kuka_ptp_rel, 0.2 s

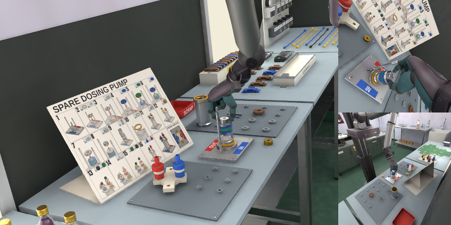R joints -28 82 -22 107 8 -38 12, 489 -1 910, 2 -27 -96, 99 10 -1, 17, tips 13 25 124, 16 68 125, 7 45 64, -10 42 57, -22 41 51. Torso joints 971. Base. Camera -12 1119 1369, 50 -80 -32, -86 -49 -13

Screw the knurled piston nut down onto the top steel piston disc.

PTP_REL {A1 7.13, A2 0.20, A3 -1.74, A4 -2.59, A5 -23.94, A6 -6.26, A7 1.64}
GRIP(18.3)
SET_thumb({thumb_x 0.9, thumb_y -0.3, thumb_z 0.0})
SET_index({index_x -0.2, index_y 1.0, index_z 0.1})
SET_middle({middle_x 0.0, middle_y 0.0, middle_z 3.0})
SET_ring({ring_x 0.0, ring_y -0.3, ring_z 4.4})
SET_little({little_x -0.7, little_y -0.1, little_z 3.3})
